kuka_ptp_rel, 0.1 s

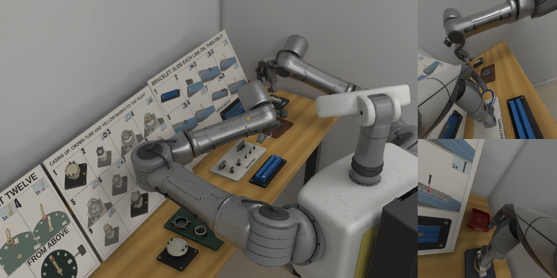R joints 53 52 -32 85 46 -76 43, 798 -390 47, 5 7 -100, 98 -19 4, 28, tips 15 20 122, 16 81 123, 7 47 80, -11 44 71. L joints 82 27 -66 116 58 -73 52, 539 -157 83, 1 -1 -100, -59 81 -2, 23, tips 15 -22 123, 18 -74 123, 7 -48 68, -11 -47 60. Torso joints 619. Base. Camera -513 848 1120, 65 -49 -59, -60 -80 0

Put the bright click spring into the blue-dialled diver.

R: PTP_REL {A1 -0.60, A2 0.32, A3 0.26, A4 1.28, A5 -0.80, A6 -1.65, A7 4.08}
R: GRIP(27.5)
L: PTP_REL {A1 0.07, A2 0.01, A3 0.05, A4 -0.02, A5 0.10, A6 -0.03, A7 -0.01}
L: GRIP(8.2)
